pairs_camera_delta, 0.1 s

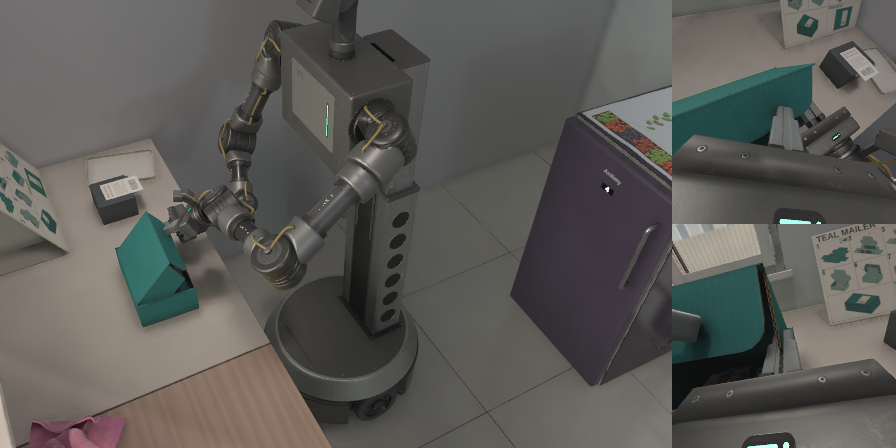R -523 27 1909, -88 31 -36, -47 -63 62, 2. L -450 15 1842, -78 32 54, 22 -66 72, 0. Base. Camera 1457, 3 -73 -69

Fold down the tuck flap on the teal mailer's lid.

R: position x=+0 y=+0 z=+1 rotation rx=-0.4 ry=-0.1 rz=-0.2 grip=-2 | L: position x=+7 y=-20 z=-26 rotation rx=-1.4 ry=+8.8 rz=+4.8 grip=+1 | base forward=+0 left=+0 turn_left=+0.0
